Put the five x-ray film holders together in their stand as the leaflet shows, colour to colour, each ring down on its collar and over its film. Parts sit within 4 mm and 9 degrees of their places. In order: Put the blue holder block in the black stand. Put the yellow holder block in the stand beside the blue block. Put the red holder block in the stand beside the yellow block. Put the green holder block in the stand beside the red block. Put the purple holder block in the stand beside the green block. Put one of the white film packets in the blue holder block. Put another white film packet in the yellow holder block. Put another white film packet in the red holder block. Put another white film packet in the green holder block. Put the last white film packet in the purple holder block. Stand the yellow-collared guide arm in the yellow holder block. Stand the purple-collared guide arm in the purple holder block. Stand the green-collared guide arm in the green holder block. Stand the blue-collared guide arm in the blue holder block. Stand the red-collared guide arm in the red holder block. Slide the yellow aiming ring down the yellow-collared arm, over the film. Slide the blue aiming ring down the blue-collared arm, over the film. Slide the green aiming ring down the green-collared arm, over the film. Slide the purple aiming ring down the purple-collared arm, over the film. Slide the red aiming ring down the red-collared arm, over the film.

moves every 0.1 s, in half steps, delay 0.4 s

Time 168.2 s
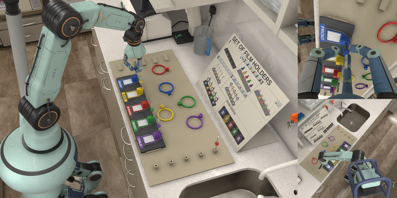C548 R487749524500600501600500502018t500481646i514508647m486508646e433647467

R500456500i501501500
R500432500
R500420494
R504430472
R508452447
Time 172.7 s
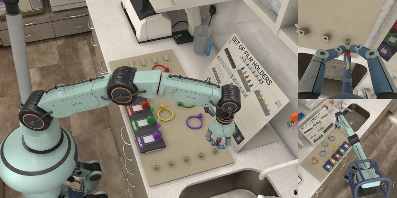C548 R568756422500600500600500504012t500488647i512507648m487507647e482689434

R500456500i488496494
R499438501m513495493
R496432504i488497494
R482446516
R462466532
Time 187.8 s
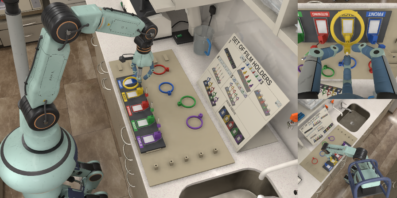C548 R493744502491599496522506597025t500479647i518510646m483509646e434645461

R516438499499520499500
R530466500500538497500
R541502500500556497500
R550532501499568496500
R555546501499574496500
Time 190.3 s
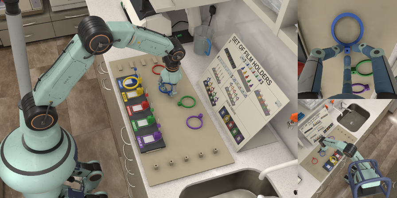C548 R526765503497600508598504480023t500482647i518510646m482510647e458662467

Rt500505497i493496496m507496496
Rt500509494i488493493m512493493
R500498500t500511494i486492492m514492492
R499478501t500509495i489493494m511494494
R497450503501496499500t500506497i491494496m508495496
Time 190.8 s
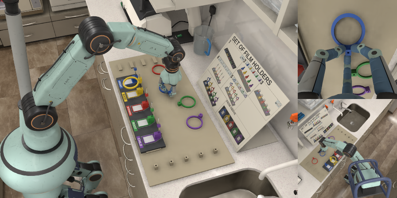C548 R526767503497600508598504480015t500487647i515509647m486508647e458663467

R488420505500486500500m508496496
R477398510499474499500
R461392520497456500500t500507497i490494495m509496496
R448398529497440500500t500508496i489493494m510495495
R438414533497430500500t500509496i487492493m512494494
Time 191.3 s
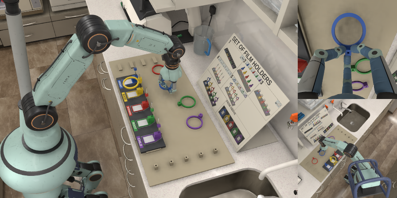C548 R526762503498600508598504481013t500488646i514509646m487507646e456661467

R432432536497424503500t500510495i487491492m512494493
R432448536498424504500
R432460536498424504500
R432468536500424506500
R434476534500424506500
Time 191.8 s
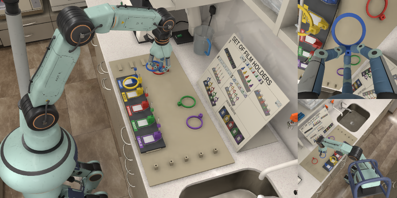C548 R512734510496600504595502532013t500488646i514508646m487507646e444651465

R435492533500426506500
R441508530501432507500
R460526521500454506500
R480534511500478503500
R493526504500492503500t500508496i489492494m510496495
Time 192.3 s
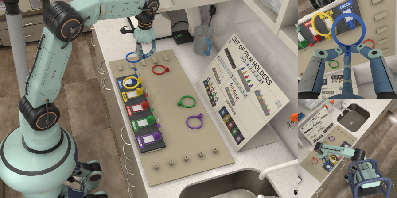C548 R494725519492600498550505586012t500488646i514508646m487507646e435647465

R499508501501498501500t500507497i491494495m508498497
hold
hold
R500502500i491493495m508496496
R499506499
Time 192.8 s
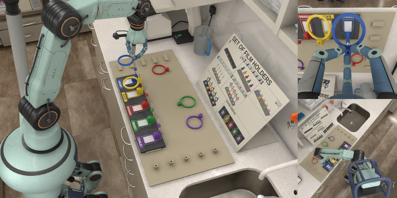C548 R486731523490599495522507597013t500488646i514508646m487507646e433647467

R499508499
R499510499500498500500
R499510499
R499510499
R499510499
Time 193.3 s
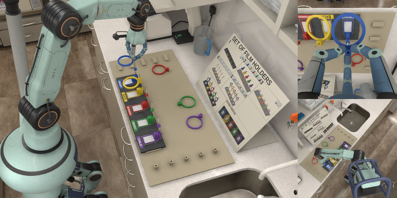C548 R486731523490599496523506597013t500488646i515508646m487508646e433646467

R499512499
R500512500
R500512500501500501500
R500510500
R501510499
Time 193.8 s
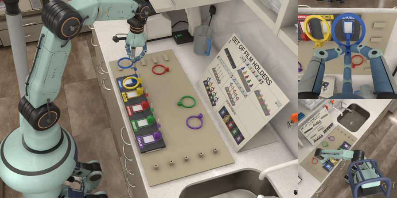C548 R486734523490599496522506597013t500488646i515508646m487508646e433647467

R501510501
R501512501
R500512500
R501512499
R501510499
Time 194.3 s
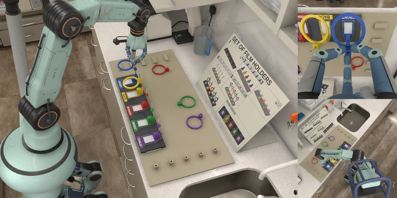C548 R486737522489599496522506597013t500488646i515508646m487508646e434647468

R501510501
R501512501
R501512501
R501510501
R500510500t501507497i490493495m507497497
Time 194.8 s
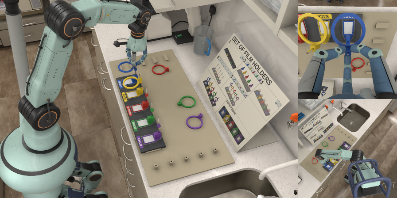C548 R486740523489599496522506597013t500488646i515508646m487508646e435648468

R500510500
R500506500
hold
Rt501507496i489493494m508496496
Rt501507497m507497497
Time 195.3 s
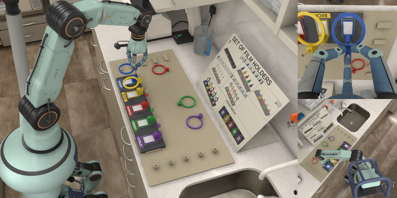C548 R486743523489599496522506597013t500488646i515508646m487508646e436648469

Rt501505498i492495496m505498498
Rt500502499i497498498m502499499
Rt500499500i501500500m499501500
Rt500497500i503501500m497502500
Rt500495500i504502500m495503500
Rt500492500i505503500m495503500
Rt500493500i503502500m497501500
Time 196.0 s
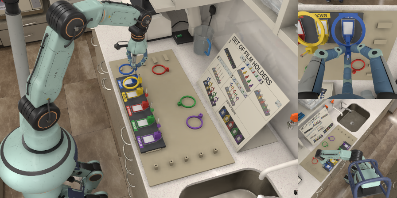C548 R486744523489599496522506597014t500487647i515508646m487508646e436649469

Rt500496500i500501500
R500498500t500496500i501501500m497501500
R500480500t500498500
R503458500
R506438500500498500500
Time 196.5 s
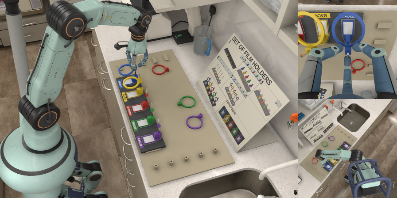C548 R486744523489599496522506597027t500479647i520511646m482511646e436649469

R513434499500494500500
R531462496501484499500
R553496492503476497500
R573524487504466496500
R586540478506456495500
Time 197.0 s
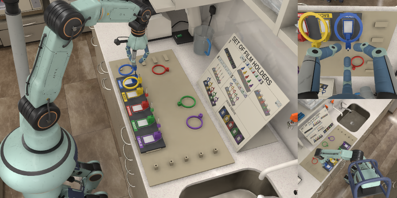C548 R487736523489599496521506598031t500476647i521512646m479512646e434647468

R592550467507450493500
R594556454507446490500
R590558444506444489500
R583558434505444490500
R572556425503446489500
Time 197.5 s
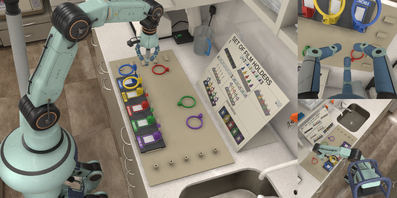C548 R500734521492600497500503600032t500476647i521512646m479512646e441651470

R567556416503446489500
R554550417502450490500
R543544422502456490500
R529534440500468492500
R516526461499482493500
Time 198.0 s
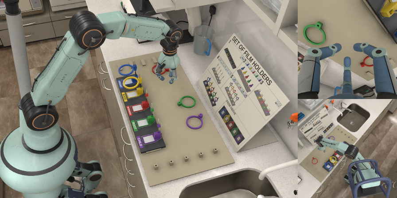C548 R526750504501600501447500585032t500476647i521512646m479512646e452658467

R506514480499492496500
hold
R500500500
hold
R499502501t500505500i496498500m503498500
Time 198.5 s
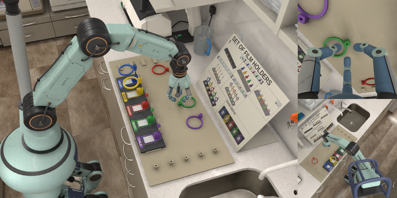C548 R536761487507600504421503561032t500476647i521512646m479512646e458660461

R500512503
R501522501499498501500t500505500i496498500m503498500
R501526501t500505500i496498500m504498500
R503522503t500505500i496498500
R501514501t500505500i496498500m504498500
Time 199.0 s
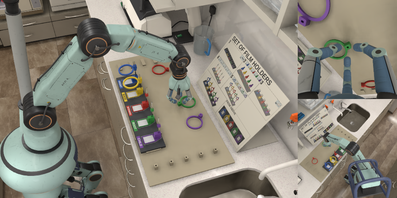C548 R536762486508600503421504561028t500479647i520511646m480511646e458660461

R500508500t500505500i496497500m504498500
Rt500501500i498499500
Rt500503498i496497498m503498498
Rt500507496i491495495m508495495
Rt500511494i487492492m513493492
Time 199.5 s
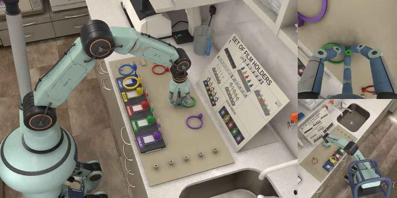C548 R537767486507600503420504560017t500485647i515509647m484509646e460663462

R500498500m513493493
R500484500500502500500t500506497i492495496m508495496
R500468497501508501500
R498462486501524501500
R498464474503540503500m507494496
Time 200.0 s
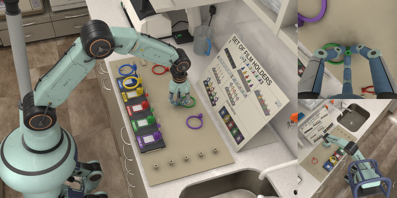C548 R537767486507600503420504560013t500487646i512508646m486508646e460663462

R497462467503556506500
R494462464503568506500t500508496i491495495m509493495
R490462463501574504500t500507497i492496496m508494496
R489464464500572506500t500508496i491495495m510493495
R489464467500570506500t500509496i490494494m511492494
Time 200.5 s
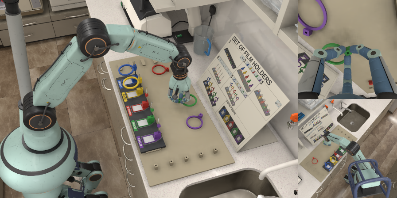C548 R536760483507600503431502573013t500487646i512507646m486509646e457660460

R487466468500572506500t500510495i489494494m512492493
R484466471500572506500
R483468472500572506500
R483468475498572504500
R480468478498572504500
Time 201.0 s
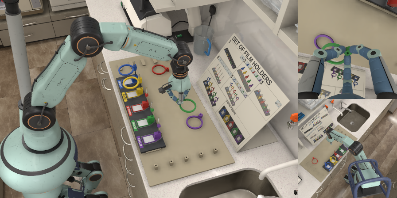C548 R533749473503600501497499600012t500487646i512507645m486508646e453655456

R478468479498572504500
R477468481498572504500
R474468483497572506500
R472470485496572504500
R471470486496572504500m511491493
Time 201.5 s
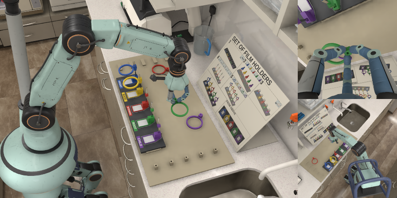C548 R528740466499600500561500579012t500487646i512507645m486508646e448651453

R469472487496572504500
R469474490496572504500
R466476493493572504500
R465480494493572504500
R462486497493572504500
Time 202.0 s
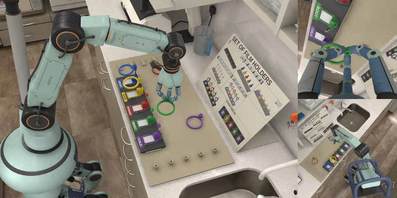C548 R520732462496600499597504523012t500487646i512507645m486508646e441647451

R462494497493572504500
R463504499493566501500
R473518500496546501500
R484526501497526503500
R494520500499512501500t500508496i492496496m510492494
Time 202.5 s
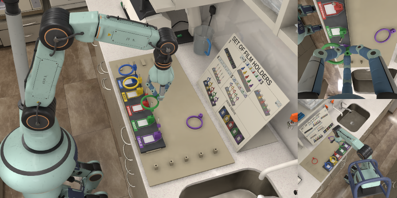C548 R511727460492600498590506456012t500487646i511507645m486508646e433644450

R500508500t500507497i495497497m508493495
hold
hold
R499502501500498500500
R499506501500496500500
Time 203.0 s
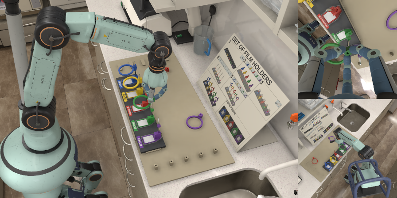C548 R506731460490600498572505431012t500487646i511507645m486508646e430642450

R499510501500494500500
R499512501500494500500
R500510503500496500500
R499510501
R499512501501498499500
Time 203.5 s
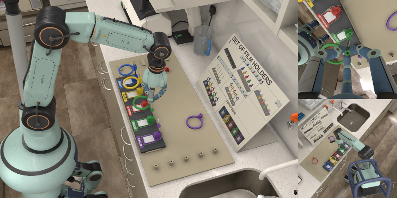C548 R505732460490600497573505432013t500487646i512507645m486508646e430642450

R500512500
R500510500
R500510500
R500510500
R500512500i495497498
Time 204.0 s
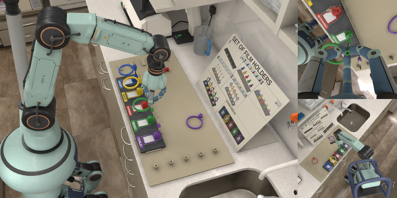C548 R505735461491600498576505435013t500487646i512507645m486508646e430642450

R500512500
R500512500
R500510500
R500510500
R500512500
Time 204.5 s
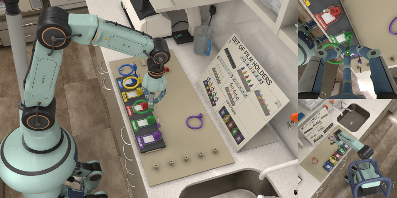C548 R505738460491600498576505435013t500487646i512507645m486508646e431643450

R501512499
R501510499
R500510500
R500512500
R500512500
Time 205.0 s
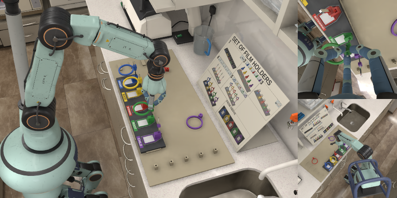C548 R505741460491600498576505435013t500487646i512507646m486508646e432643450

R500508500
hold
Rt499508496m509492494
Rt499509496i494495497m510491494
Rt499510495i492495496m511491493
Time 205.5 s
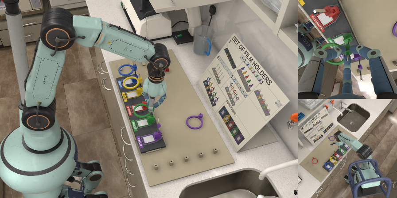C548 R505744460491600498576505435013t500487646i512507646m486508646e434644450

Rt500505498i496497498m506495497
Rt500499500i500501500m500500501
Rt500498500i502502500m498501500
Rt500496500i504503500m496502500
Rt500496500i504502500
Rt500497500
Rt500497500m499501500
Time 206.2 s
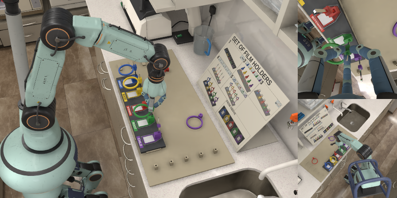C548 R505744460491600498576505435014t500486646i512507646m485508646e434644451

Rm501500500
R500490500t500495500i504502500m498502500
R500470500i504502501m497502501
R507450502500498500500m497502501
R515436502500496500500
R528450504500492500500
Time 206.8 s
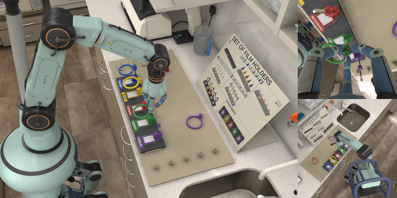C548 R505744460491600498576505435023t500481646i516510646m482510646e434644451

R542486507500488500500
R560520509500484500500
R579544512500480500500
R591556513500476500500
R598562515501474499500
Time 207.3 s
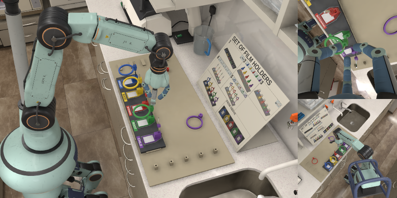C548 R508733461492600498577505437031t500477646i520511647m479512647e432643450

R598564515500474497500
R598564515500474497500
R598562515502474496500
R591558513502474496500
R576550511500478497500
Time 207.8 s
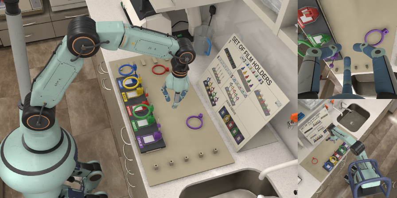C548 R527741464491600496587506452031t500477646i520511647m479512647e453655453

R552540509500486497500
R530526505500492497500
hold
hold
R500500500
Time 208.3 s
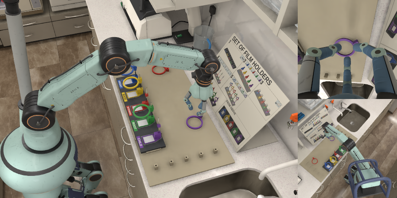C548 R555758467493600494597505475031t500477646i520511647m479512647e475679457

hold
R500506500t500504500i495497500m505498500
R500516500
R500524500m505497500
R499524499t500504501i495497500m505497500
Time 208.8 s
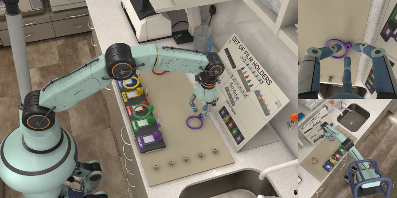C548 R558761468494600494598504479031t500477646i520511647m479512647e478683457

R499518499t500504501i495497500m504497500
R500510500500500497500t500504500i495497500m505497500
Rt500506500i495497500m505497500
R500502500500500500500t500503499i497498499m503499499
Rt500507497i492496495m508495495
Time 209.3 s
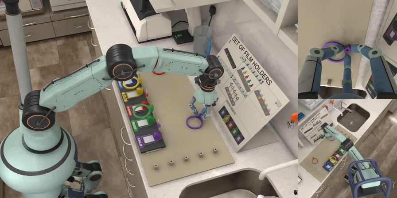C548 R558766468494600494598504479020t500481646i515509647m484509647e478684457

Rt500510494i487493491m513492491
Rt500512494i486492491m514492491
R499488499t500508497i491495495m509494495
R499464499t500507497
R492434494500502500500
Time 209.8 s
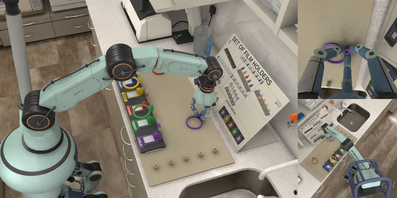C548 R558767468495600494598503479013t500484647i512507647m487507647e478684457

R481406488500506500500
R463394477500512500500
R445396464499520501500
R427410453500526503500t500509495i489494494m511493494
R414428446500528503500t500510495i488493493m512492493
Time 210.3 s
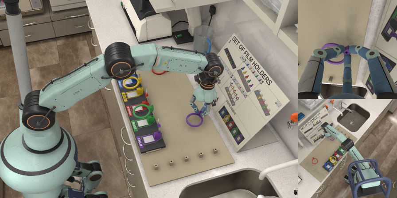C548 R558760467495600494598503478011t500485647i511506646m488507646e477681457

R405442438498532504500t500511494m513491492
R398454437498534504500
R398468437498534504500
R399482435498534504500t500510495
R419500447498528504500
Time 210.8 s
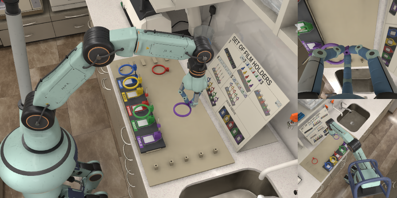C548 R541735457494600495592503460011t500485646i511506646m488507646e460660451

R448520467498518504500
R475524485498510504500
R492514494t500509496i490494494m510492493
Rt500507497i492495496m508493495
R500500500
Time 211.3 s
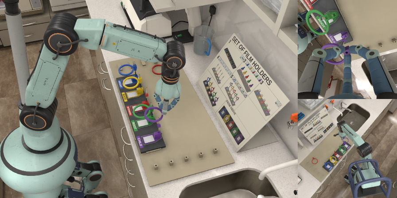C548 R515728441491600497576505435011t500485646i510506646m488507646e437645446

hold
R501502501
R501506501499500499500
R499510501500500497500
R499510501500500497500
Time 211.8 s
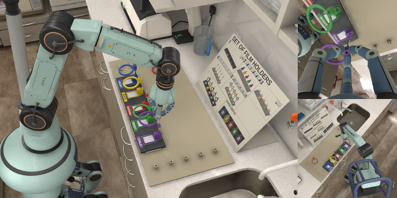C548 R512731439489599497573506432011t500485646i511506646m488507646e436644446

R500510503500500497500
R500512503
R500512500
R500512500
R500510500
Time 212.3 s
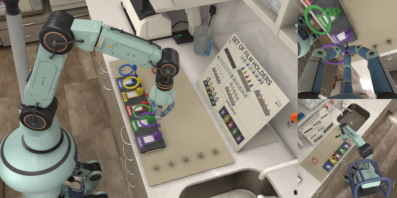C548 R512733439491600497573504432011t500485647i511506646m488507646e435644446

R500510500
R501510499
R500510497
R499510499
R500512500
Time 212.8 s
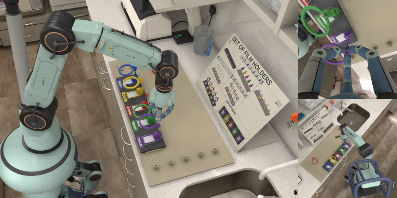C548 R512736440491600497573504432011t500485647i511506646m488507646e436644446

R500512500
R501510499
R501510499
R500512500
R499512499
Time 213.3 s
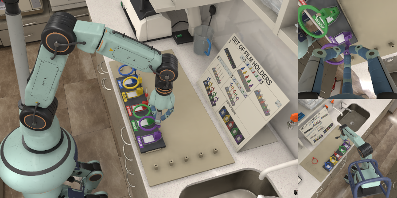C548 R512738439492600497573504432011t500485647i511506646m488507646e437645446

R499510499
R501510499
R501510499
R500508500
hold
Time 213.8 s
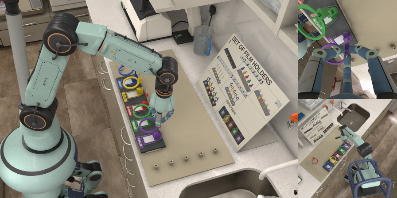C548 R512742439491600497573504432011t500485647i511506646m488507646e438645446

hold
hold
R501502499501500501500
R503502500503502503500t500506498i494497497m506494497
Rt500502499i498499499m502498499
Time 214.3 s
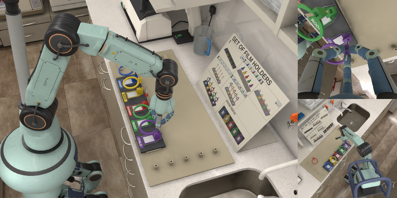C548 R512744439492600497573504432011t500485646i510506646m488507646e439646446

Rt500499500i501501500m499501500
Rt500497500i503502500m497502500
Rt500495500i505503500m496502500
Rt500494500i507504500m495503500
Rt500496500m496502500
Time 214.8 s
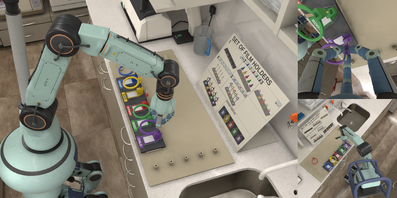C548 R512744439490600498572506431012t500484647i510506646m488507646e440646446

Rt500499500m498501500
R500496500t500498500i504502500m497502500
R500478500
R501458501
R501442507
